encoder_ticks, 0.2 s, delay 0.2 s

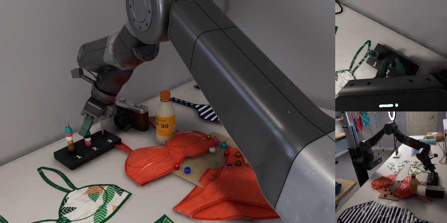R joints 4 72 36 27 54 119, 846 -29 80, 36 35 -87, 70 -71 0, 23. Torso joints 457. Base. Camera 77 274 526, 70 -55 -45, -62 -78 -1
2093,2862,2461,2360,2667,3401,23,457,0,0,2048

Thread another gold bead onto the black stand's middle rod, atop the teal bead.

2093,2855,2462,2358,2672,3405,35,457,0,0,2048
